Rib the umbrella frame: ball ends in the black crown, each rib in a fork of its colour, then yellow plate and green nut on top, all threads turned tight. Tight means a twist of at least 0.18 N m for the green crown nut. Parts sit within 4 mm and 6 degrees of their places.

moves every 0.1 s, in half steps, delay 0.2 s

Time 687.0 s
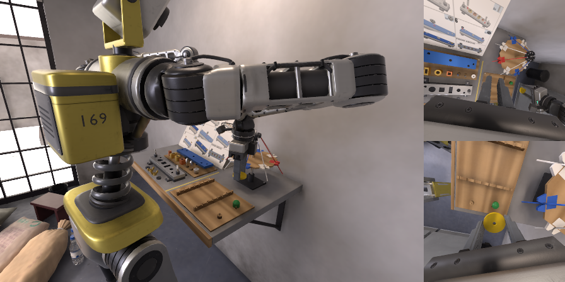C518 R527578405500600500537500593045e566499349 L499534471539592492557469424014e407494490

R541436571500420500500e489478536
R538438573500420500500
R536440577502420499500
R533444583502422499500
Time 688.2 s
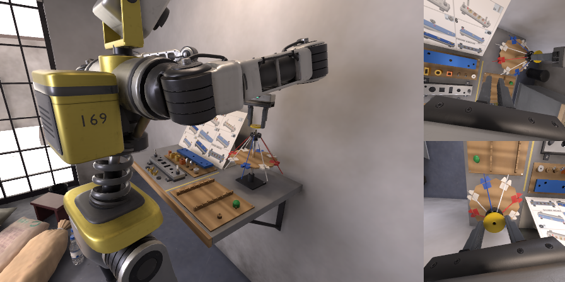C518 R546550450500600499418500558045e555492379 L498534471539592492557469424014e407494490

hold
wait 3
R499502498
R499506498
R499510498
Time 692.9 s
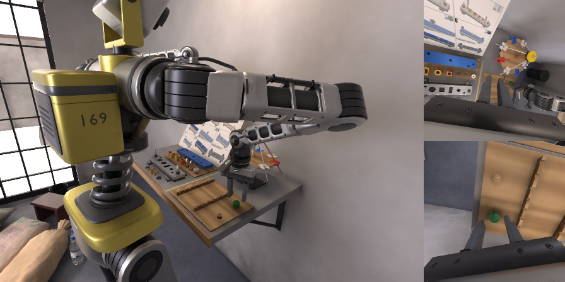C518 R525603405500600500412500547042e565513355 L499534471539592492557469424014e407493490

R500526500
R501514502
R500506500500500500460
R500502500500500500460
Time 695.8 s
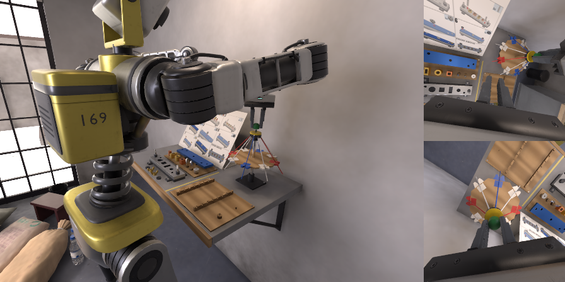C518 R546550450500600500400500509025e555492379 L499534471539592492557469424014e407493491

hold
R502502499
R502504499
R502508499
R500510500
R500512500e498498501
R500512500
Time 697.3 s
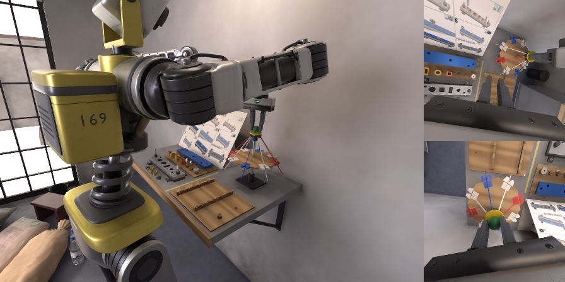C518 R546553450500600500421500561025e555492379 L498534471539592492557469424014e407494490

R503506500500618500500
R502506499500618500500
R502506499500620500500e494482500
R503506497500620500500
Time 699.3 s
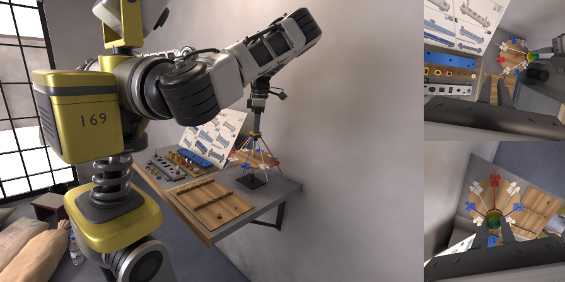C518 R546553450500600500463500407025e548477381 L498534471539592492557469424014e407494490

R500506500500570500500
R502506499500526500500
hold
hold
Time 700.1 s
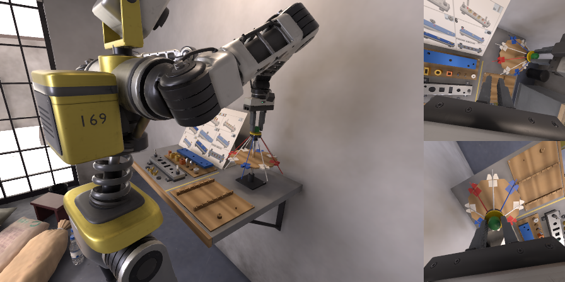C518 R546554450500600500410500457035e546475382 L499534471539592492557469424014e407494490

R498498501500410500500
R500498500500390500500
R502500499500386500500
R500500500500384500500
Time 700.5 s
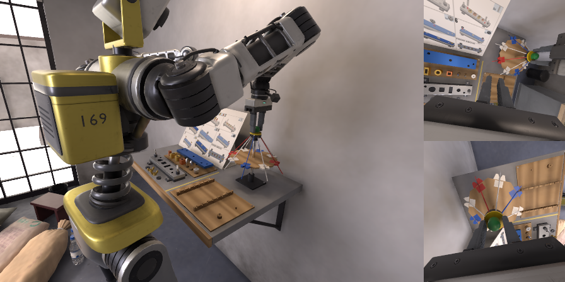C518 R546554450500600500430500429035e547477381 L499534471539592492557469424014e407494490

R500500500500384500500
R501500502500386500500
R500500500500386500500e507512499
R500498500500386500500
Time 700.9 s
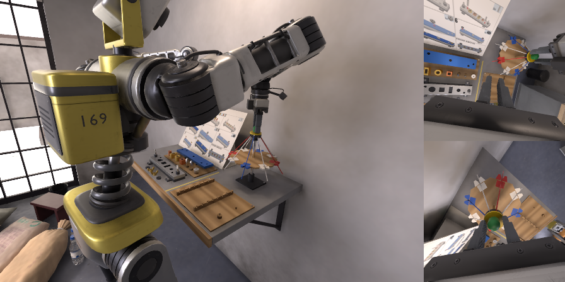C518 R546554450500600500509500400035e551481380 L499534471539592492557469424014e407494490

R500500500500384500500
R500500500500384500500
R500500500500386500500
R498500501500386500500
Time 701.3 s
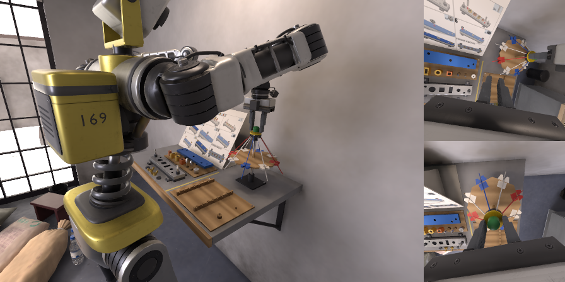C518 R546554450500600500582500443035e552484379 L499534471539592492557469424014e407493490

R500500500500386500500e503508500
R500498500500384500500
R500498500500384500500
R500500500500386500500
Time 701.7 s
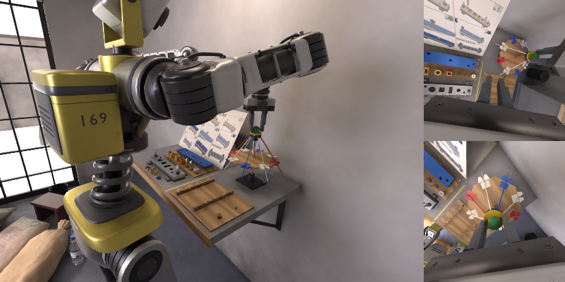C518 R546554450500600500597500525035e554488379 L499534471539592492557469424014e407494490

R500500500500386500500
R500500500500384500500
R500500500500384500500
R500500500500386500500e501504502
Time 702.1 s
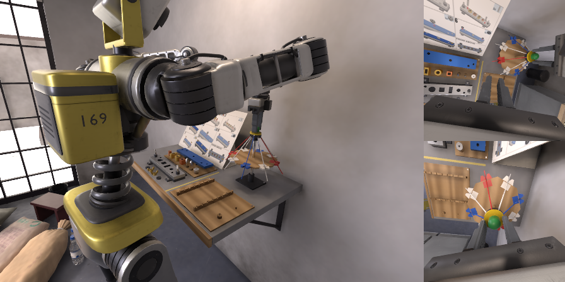C518 R546553450500600501543499590035e555490378 L499534471539592492557469424014e407494490

R500500500500386500500
R498498501500384500500
R500500500499384498500
R500500500499386498500
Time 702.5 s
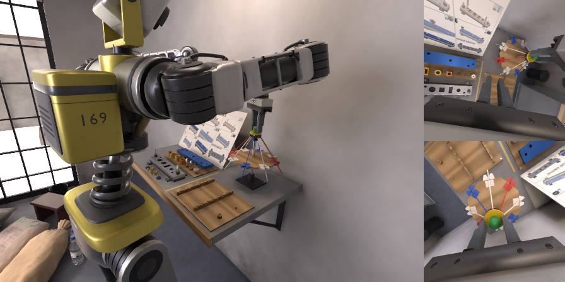C518 R546553450500600501459499591035e555492378 L499534471539592492557469424014e407493491

R500498500500394500500
R500500500500434500500
R500500500500476500500
hold
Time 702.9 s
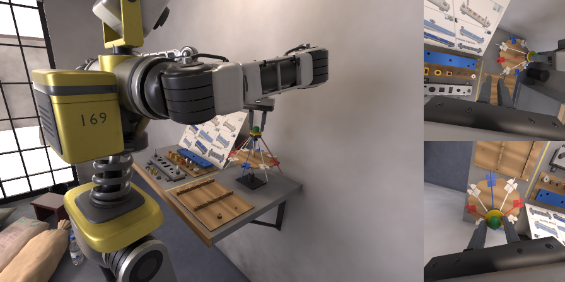C518 R546553450500600500405500530035e556495378 L499534471539592492557469424014e407493491

R500500500
R500500500500500500465
hold
hold
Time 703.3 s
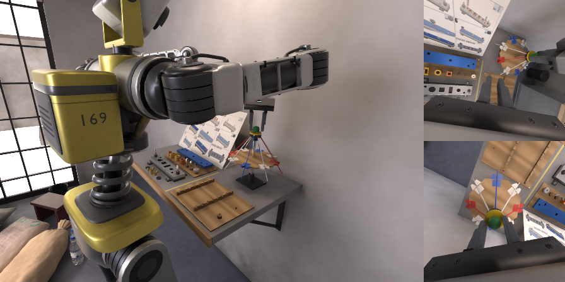C518 R546553450500600500402500520035e556495378 L499534471539592492557469424014e407493491

hold
R502500499500508500500
R502500499500550500500
R502500499500592500500e497486500
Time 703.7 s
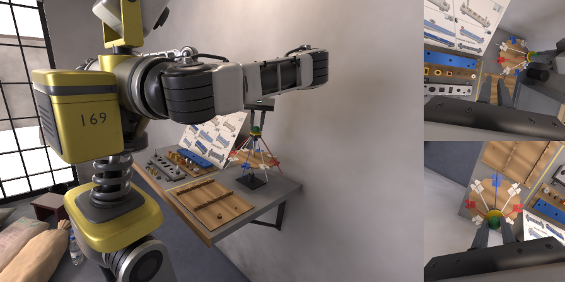C518 R546553450500600500402500520025e556495378 L499534471539592492557469424014e407493491

R502500499500612500500
R502500499500616500500
R502500499500618500500
R502500499500618500500
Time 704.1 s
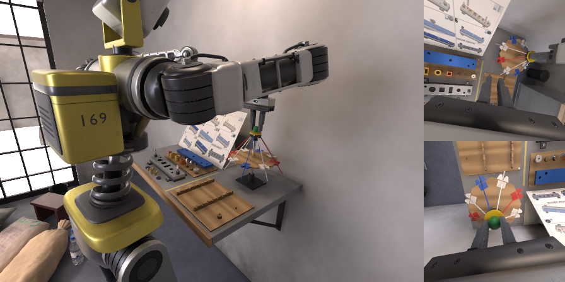C518 R546553450500600500436500577025e556493378 L498534471539592492557469424014e407494491

R502500499500618500500e496486501
R502500499500618500500
R502500499500616500500
R502500499500616500500
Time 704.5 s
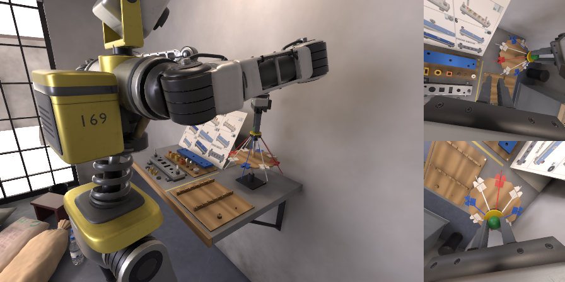C518 R546553450500600500518500598025e555491379 L499534471539592492557469424014e407494491

R502500499502618499500
R502500499502618499500e496484501
R502500499500616500500
R502500499499616498500
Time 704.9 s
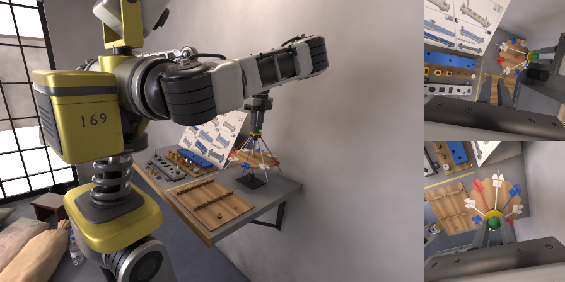C518 R546553450500600500587500550025e554489379 L499534471539592492557469424014e407494490

R502500499499618498500e492480499
R500500497500618500500
R500500497499616498500
R500500497499614498500
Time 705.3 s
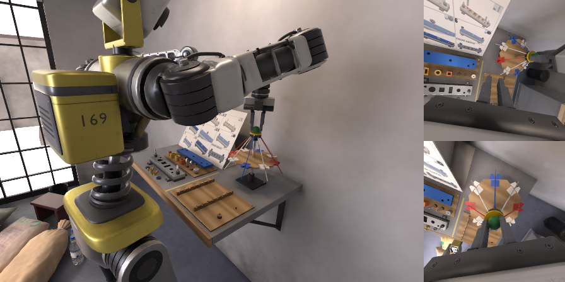C518 R546553450500600500594500465025e553486379 L499534471539592492557469424014e407494490

R500502497500616500500
R500502497500616500500e488478505
R500502497499616498500
R500502497500616500500
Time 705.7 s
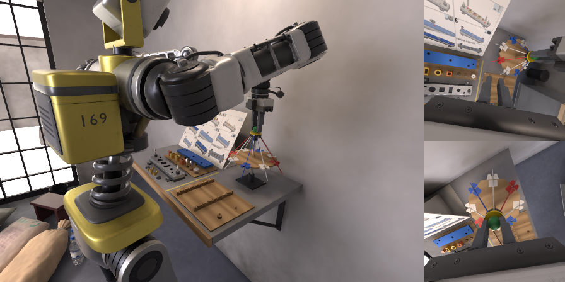C518 R546553450500600500533500406025e551483380 L499534471539592492557469424014e407494490

R500502497500616500500
R502502499500616500500
R502502499500616500500
R502502499500608500500
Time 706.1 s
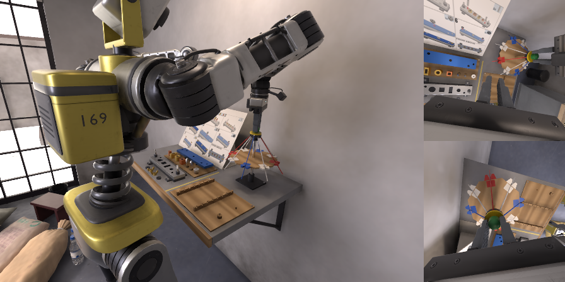C518 R546553450500600500449500414025e549478380 L499534471539592492557469424014e407494491

R502502499500566500500
R502502499500524500500
hold
hold
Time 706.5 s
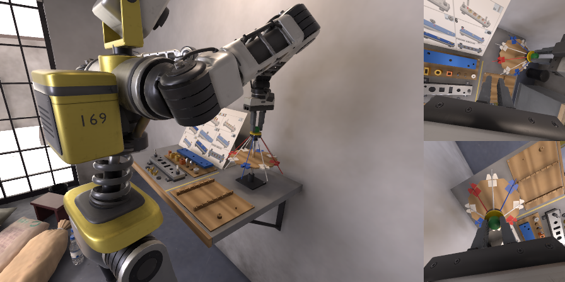C518 R546553450500600500408500460025e546475381 L498534471539592492557469424014e407494490

R502500499500498500510
hold
R500500500500492500500
R498500501500452500500
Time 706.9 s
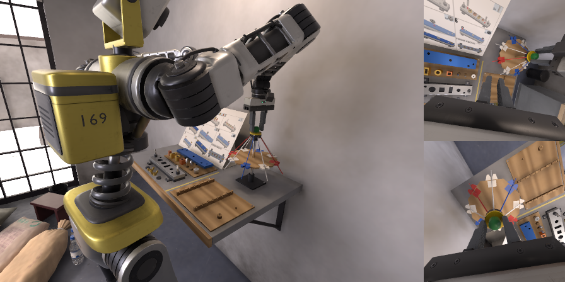C518 R547553450500600500408500461035e546475381 L499534471539592492557469424014e407494491

R498500501500408500500
R500500500500388500500
R500500500500384500500e510516499
R500500500500384500500
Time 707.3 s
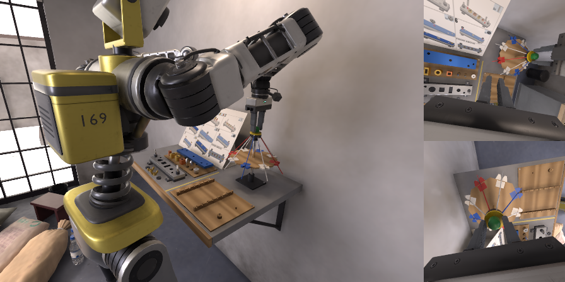C518 R546553450500600500435500424035e548477381 L499534471539592492557469424014e407494490

R500500500499384498500
R500500500500384500500
R500500500500384500500
R500500500500384500500
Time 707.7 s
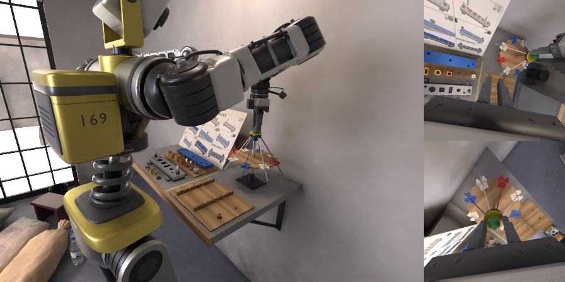C518 R546553450500600500517500402035e550481380 L499534471539592492557469424014e407494490

R500502500500384500500
R501500502500384500500e506512498
R500500500500384500500
R500500500500384500500
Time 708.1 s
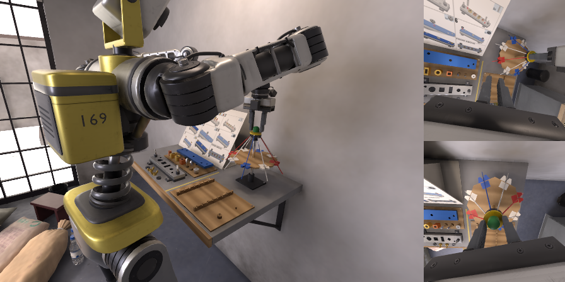C518 R546554450500600500587500450035e553485379 L499534471539592492557469424014e407494490

R500502500500384500500
R500500500500384500500
R500500500500384500500e503508500
R500500500500384500500
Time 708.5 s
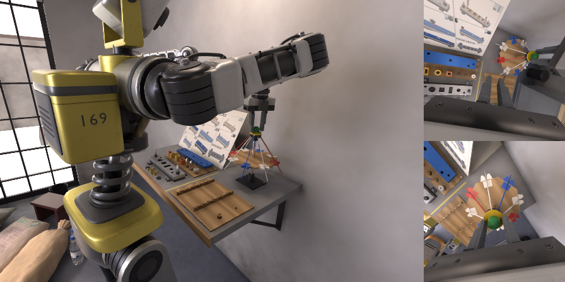C518 R547554450500600500594500535035e554488379 L499534471539592492557469424014e407494490

R500500500500384500500
R500500500500384500500
R500500500500384500500
R500500500499384498500
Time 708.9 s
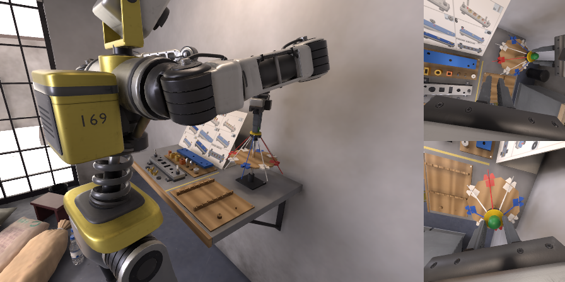C518 R546553450500600501533499594035e555490378 L499534471539592492557469424014e407494490

R500500500499384498500e500504503
R500500500498384501500
R500500500498384501500
R500502500500384500500
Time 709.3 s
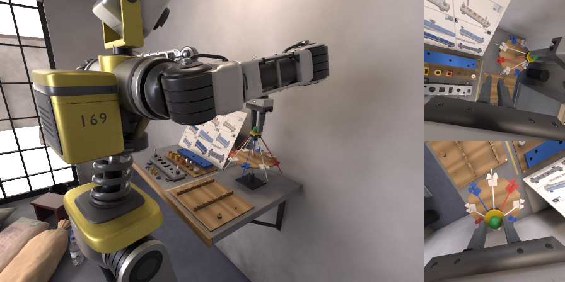C518 R546553450500600500449500586035e555493378 L499534471539592492557469424014e407494490

R500500500500392500500
R500500500500432500500
hold
hold
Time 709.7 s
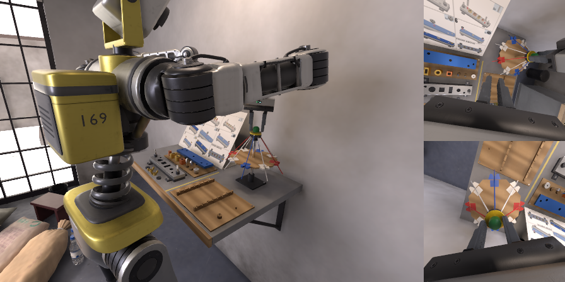C518 R546553450500600500403500522035e556495378 L499534471539592492557469424014e407494491

hold
R500500500500500500465
hold
hold
hold
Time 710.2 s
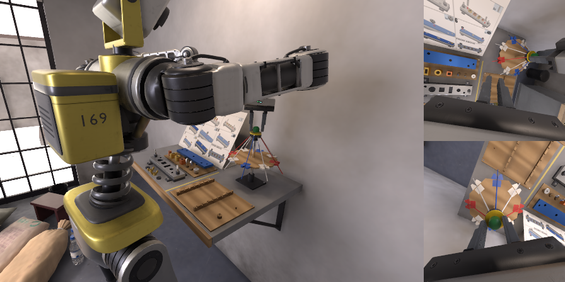C518 R546553450499600500402499518025e556496378 L499534471539592492557469424014e407494490

R502500499500526500500
R502500499500572500500e499490498
R502500499500606500500
R502500499500616500500
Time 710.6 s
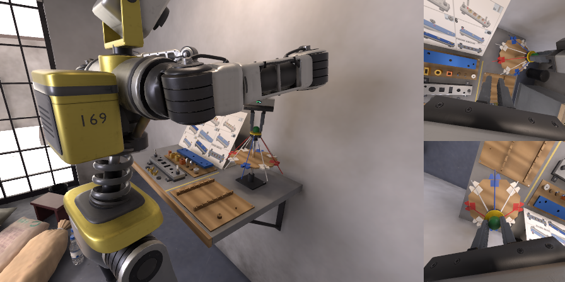C518 R546553450499600500405499533025e556495378 L498534471539592492557469424014e407494490

R502500499500618500500
R502500499500618500500e497486500
R502500499500618500500
R502500499500618500500
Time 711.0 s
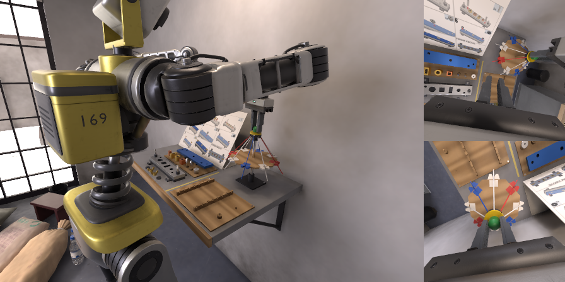C518 R546554450500600500463499593025e556494378 L498534471539592492557469424014e407494490

R502500499500618500500
R502500499500616500500
R502500499500616500500e494482502
R502500499500618500500
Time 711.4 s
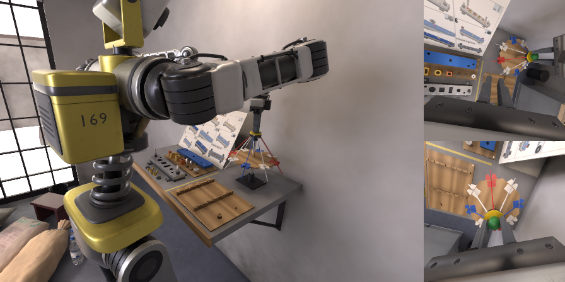C518 R546554450500600500548500588025e555491379 L499534471539592492557469424014e407494490

R502500499500618500500
R502500499500618500500
R502500499500618500500
R500500497500618500500
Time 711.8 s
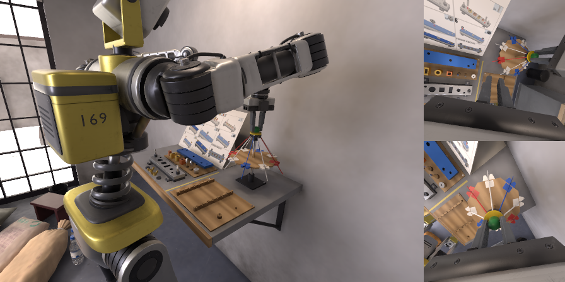C518 R546554450500600500598500520025e554488379 L499534471539592492557469424014e407494491

R500500497500618500500e491480502
R500500497500616500500
R500500497500616500500
R500500497500616500500
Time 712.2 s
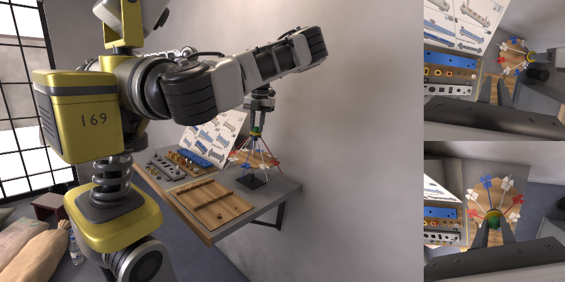C518 R546554450500600500578500437025e553485379 L499534471539592492557469424014e407494491

R500500497500616500500
R500500497500616500500e488480505
R500500497500616500500
R500500497500616500500
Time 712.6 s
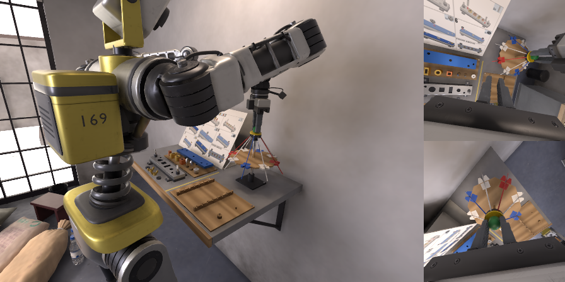C518 R546554450500600500502500400025e551482380 L499534471539592492557469424014e407494490

R502500499500618500500
R502500499500618500500
R502500499500590500500
R502500499500544500500
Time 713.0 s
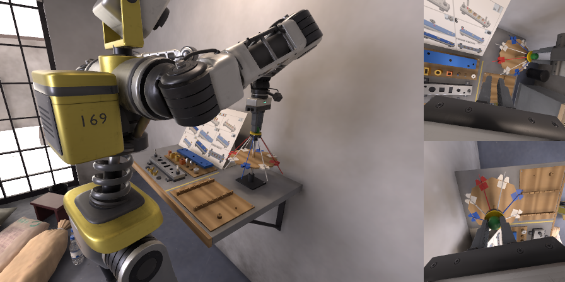C518 R546554450500600500424500435025e548478381 L499534471539592492557469424014e407494490

hold
hold
R502500499500498500510
R502500499500498500509
